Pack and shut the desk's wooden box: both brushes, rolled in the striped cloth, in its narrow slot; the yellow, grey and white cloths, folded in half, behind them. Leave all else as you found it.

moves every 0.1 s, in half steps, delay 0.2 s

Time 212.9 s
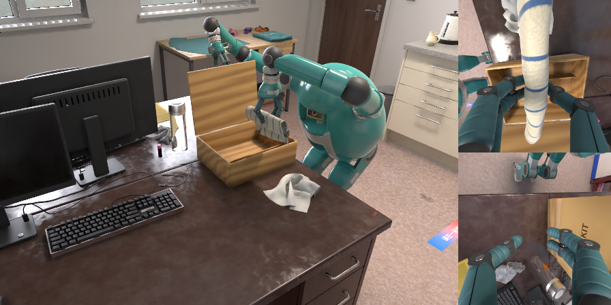C530 R496631667524590464550457425040t500471645i512528646m488528647e522625731 L540640553500600499407500463023t500522645i512481647m488484647e604598517

L476506520500534502500
L478506519500534500500
L478504521500536500500
L478506521500536500500
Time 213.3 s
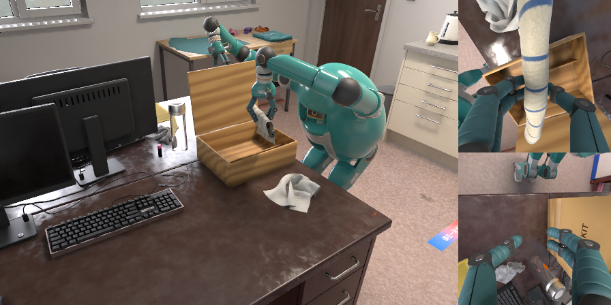C530 R496631667524590464550457425040t500471645i512528646m488528647e522625731 L534641557500600500401500489023t500522645i512481647m488484647e598600520

L478508521500534500500
L478508521500534500500
L481508523498536502500
L481508523498536502500
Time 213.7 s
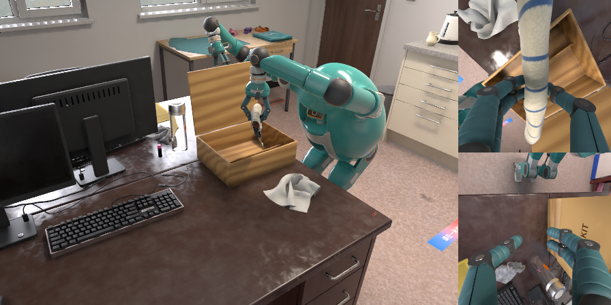C530 R496631667524590464550457425040t500471645i512528646m488528647e522625731 L529642562500600500401500516023t500522645i512481647m488484647e592602524

L481510523500536500500
L481510523500534500500
L480510521500534500500
L480512521500536500500e482502520
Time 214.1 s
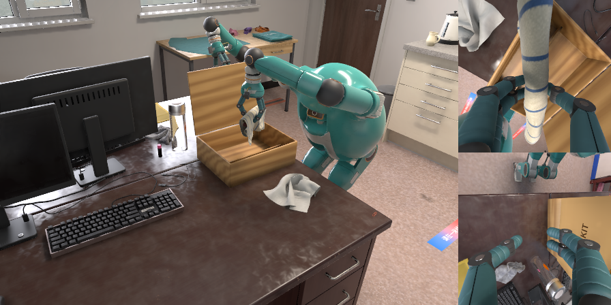C530 R497631667524590464550457425040t500471645i512528646m488528647e522625731 L525645567500600500410500543023t500522645i512481647m488484647e587604528

L483514522500536500500
L483512524500534502500
L485512524500534502500
L486510522500532500500
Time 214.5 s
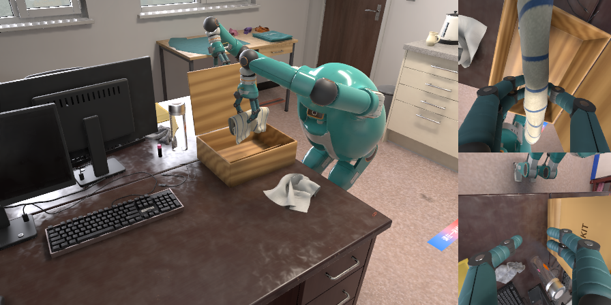C530 R496631667524590464550457425040t500471645i512528646m488528647e522625731 L521647572500600500424500565023t500522645i512481647m488484647e583605533

L488510517500526500500
L491508514500520500500
L494504510500514500500
L497502505500508500500
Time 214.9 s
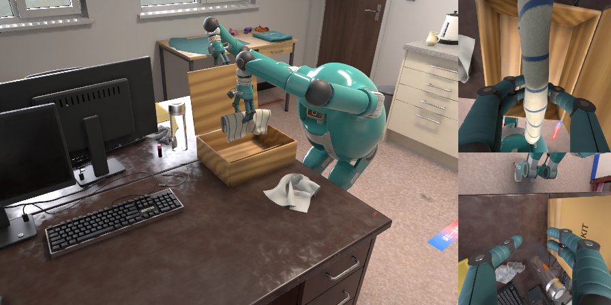C530 R496631667524590464550457425040t500471645i512528646m488528647e522625731 L518650576500600500441500580023t500522645i512481647m488484647e580607536

hold
hold
hold
hold
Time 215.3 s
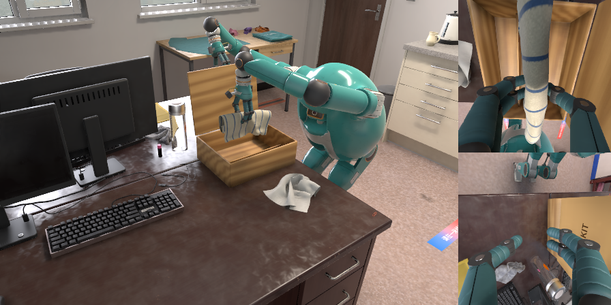C530 R496631667524590464550457425040t500471645i512528646m488528647e522625731 L517650577500600500445500583023t500522645i512481647m488484647e579608537

hold
hold
R508502506500498502500e506504507 L505494497500496500500
R517506512500496502500e511508514 L509488494500492500500
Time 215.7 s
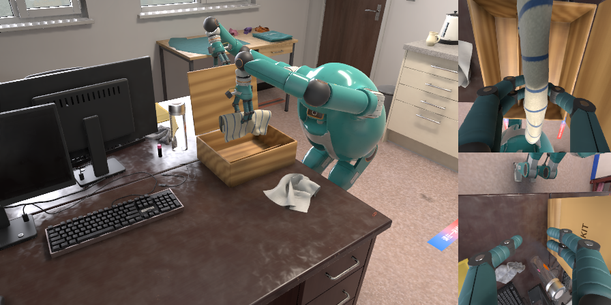C530 R496631667524590464550457425040t500471645i512528646m488528647e522625731 L517650577500600500445500583023t500522645i512481647m488484647e579608537

R531512518501492504500e519512522 L515480493500488500500
R540516524502490508500e527516531 L520474489500484500500
R547520528502488510500e532514534 L525470484500480500500
R552520529504486509500e535516535 L529468481500476500500
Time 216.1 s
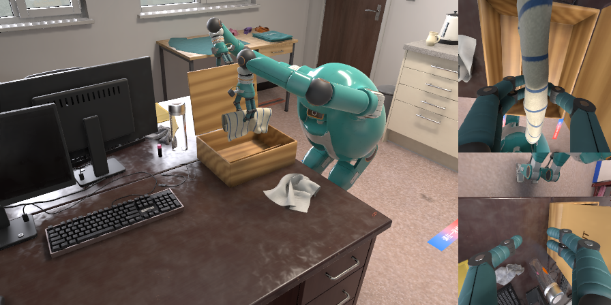C530 R501633670523591466554459427040t500471645i512528646m488528647e524627734 L520647576500600500439500579023t500522645i512481647m488484647e580606536

R549518528504486509500e531514530 L530472481500476498500
R542516523504486509500e528508524 L530480481500476498500
R533514517503488505500e523508519 L530490481500474500500
R528510514503490503500e520508518 L530496481500472500500
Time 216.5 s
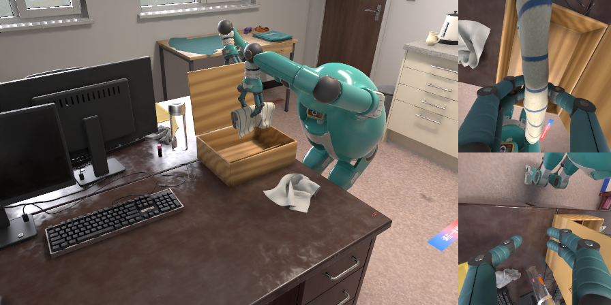C530 R512638676519594470565465432040t500471645i512528646m488528647e532631742 L526641572500600500426500567023t500522645i512481647m488484647e585602532

R525510511503492503500e518504514 L530500481500472500500
R523510511501494504500e517504512 L530500481502474500500
R523510511500494502500e517506512 L532500480502474498500
R523510511502494502500e515508511 L532500480500472498500
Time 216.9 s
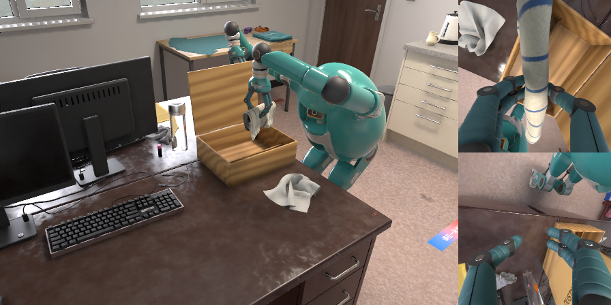C530 R518640679518595473571469436040t500471645i512528646m488528647e536632746 L533640567499600500414500550023t500522645i512481647m488484647e591601526

R523508509503494503500e515506511 L532500480500472500500
R523508509503494503500e514502509 L532500478500472500500
R520508508502494502500e515504511 L532498478500472500500
R518510508500492502500e514506509 L532500480500472498500
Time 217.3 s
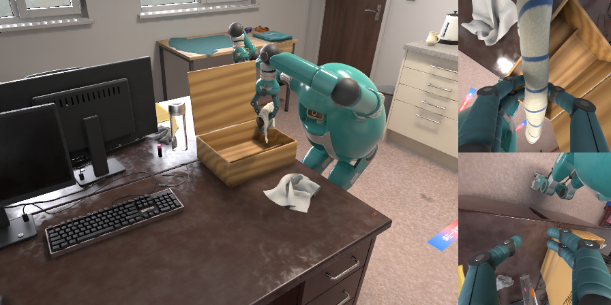C530 R523642682517595475574471439040t500471645i512528646m488528647e540634748 L540640563500600500405500531023t500522645i512481647m488484647e597600521

R518508506501492504500e512508509 L532500480500472498500
R518506506503494503500e510506508 L534500480500474500500
R517506504503494503500e510502506 L534498480500474500500
R517508504503494503500e510504506 L534500478502472500500
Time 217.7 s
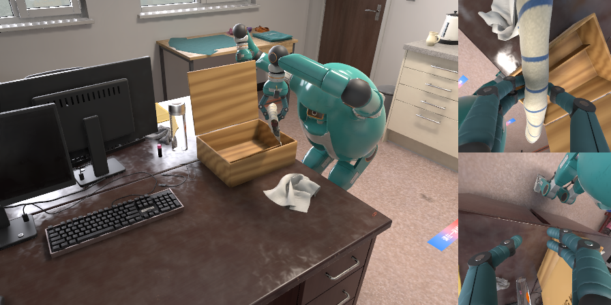C530 R527644683516596477578474443040t500471645i512528646m488528647e543635750 L547640559500600499400500510023t500522645i512481647m488484647e604599516

R515506505500494502500e510504506 L534498480502472500500
R515504503500494502500e507500503 L534500480500472500500
R513506501503494503500e505500503 L534500478500472498500
R513506501503494503500e504498501 L534500478500472498500
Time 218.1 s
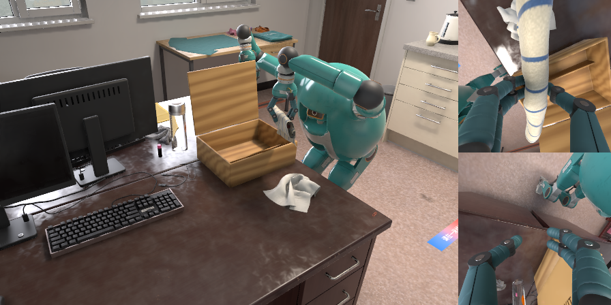C530 R531646684515597479581476446040t500471645i512528646m488528647e545636751 L555640554500600500401500489023t500522645i512481647m488484647e613599512

R511504502501494504500e507498503 L534498480500474500500
R510502500501494504500e507494503 L536500479500474500500
R510502498503494503500e505492503 L536500477500472500500
R507502496502494502500e504488501 L536500477500472500500
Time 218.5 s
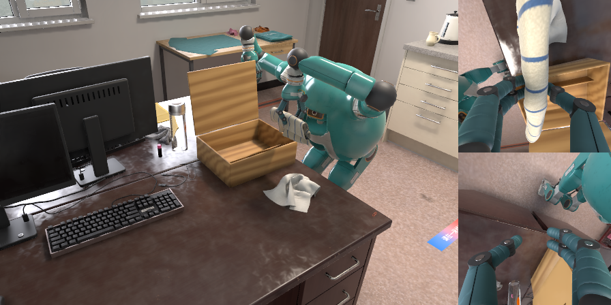C530 R533647685513597481584480450040t500471645i512528646m488528647e546636752 L563640549500600500405500468023t500522645i512481647m488484647e621599508

R505500497500494502500e504490501 L532498480500476500500
R505500497500494502500e504490501 L527500484500480498500
R503500497500496502500e506486501 L520500489500484498500
Re504492501 L513500493500490500500
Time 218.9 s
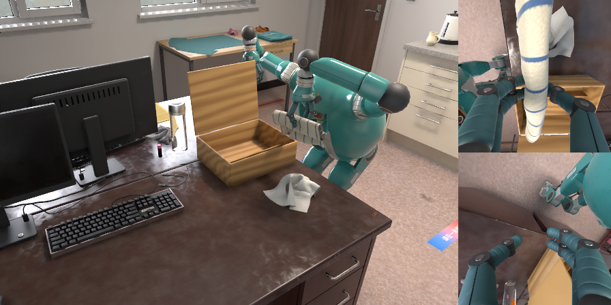C530 R535647684512598483587482454040t500471645i512528646m488528647e547633753 L570640545500600500413500450023t500522645i512481647m488484647e630599506

R500500498 L505498497500496500500
R500502500500500500500 L502500498500498500500
R500500500
hold
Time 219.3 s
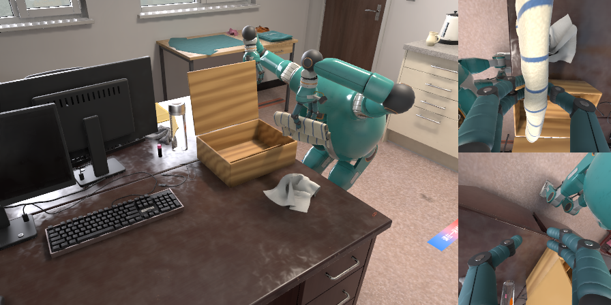C530 R535647684511598483587482455040t500471645i512528646m488528647e548632753 L573640543500600500417500445023t500522645i512481647m488484647e634599505

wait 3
B500503500
B500507500
B500512500
B500517500
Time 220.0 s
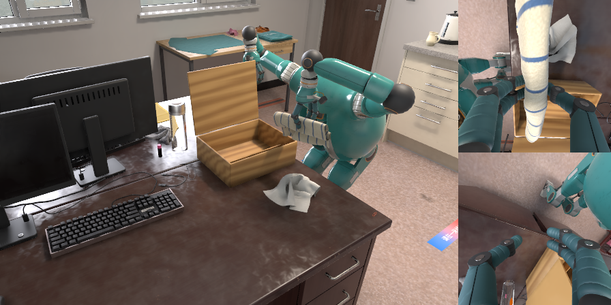C530 R535647684511598483587482455040t500471645i512528646m488528647e548632753 L573640543500600499417500445023t500522645i512481647m488484647e634600505

B500522500
B500526499
B500529499
B500532500
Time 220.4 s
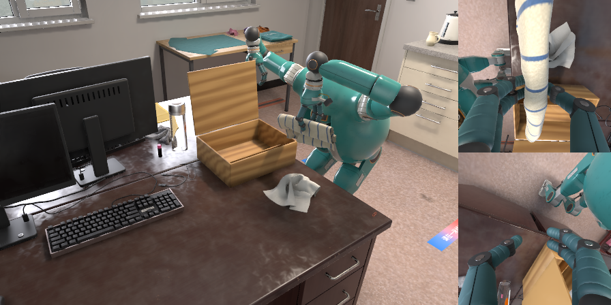C530 R539647678511598483587482455040t500471645i512528646m488528647e552632747 L577640537500600499417500445023t500522645i512481647m488484647e638600499

B500534500
B500536500
B500536500
B500536499
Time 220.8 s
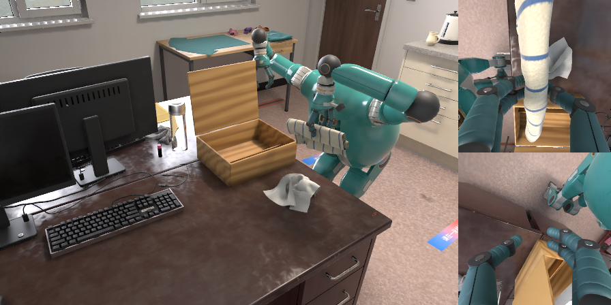C530 R547647666511598483587482455040t500471645i512528646m488528647e560632735 L584640526500600499417500445023t500522645i512481647m488484647e646600487

B500535499
B500534500
B500532500
B500529500
